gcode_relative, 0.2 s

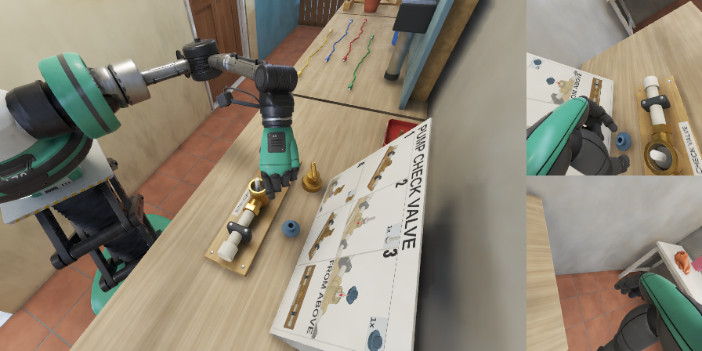R 547 -91 1047, 0 0 -100, 96 -30 0, 96, tips 15 -12 123, 21 106 124, 4 106 125, -13 107 122, -28 104 102. L 487 453 972, -2 3 -100, -79 61 3, 24, tips 15 -19 124, 15 -71 125, 7 -45 67, -10 -41 60, -22 -40 54. Base. Camera 755 261 1396, -55 35 -76, 59 81 -5

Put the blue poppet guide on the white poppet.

T2 G91 G1 X31.5 Y6.7 Z-31.0 A-0.4 B-0.8 C-0.1 S33.0
T2 M100 (index) 0.3 -1.5 0.5
T2 M100 (middle) 0.0 0.4 1.7
T2 M100 (ring) 0.0 0.2 2.1
T2 M100 (little) -0.2 0.7 3.3
